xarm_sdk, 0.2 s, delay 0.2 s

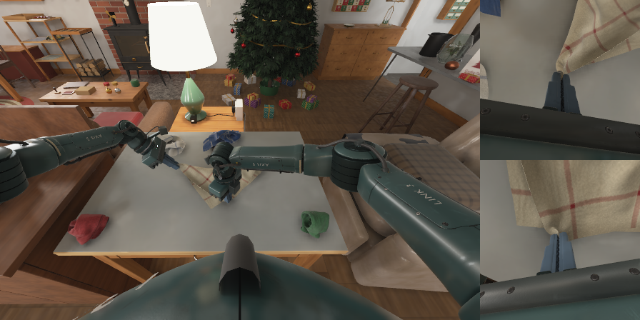R 455 42 785, 2 -2 -100, 82 -57 3, 2. L 584 252 814, 9 -54 -83, -99 -16 0, 2. Base. Head 0 45. Camera 111 0 1320, 71 0 -71, 0 -100 0
right.set_servo_cartesian([455.0, 42.4, 784.5, 178.4, 0.0, 55.5])
right.set_gripper_position(13)
left.set_servo_cartesian([584.4, 251.8, 814.4, 180.0, -33.4, -80.5])
left.set_gripper_position(14)
base.move(0.0, 0.0, 0.0)
head.move(0.0, 45.1)

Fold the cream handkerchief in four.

right.set_servo_cartesian([462.1, 32.4, 825.5, 179.6, 0.3, 58.9])
right.set_gripper_position(18)
left.set_servo_cartesian([579.4, 242.4, 846.3, 179.8, -29.2, -83.6])
left.set_gripper_position(22)
base.move(0.0, 0.1, 0.0)
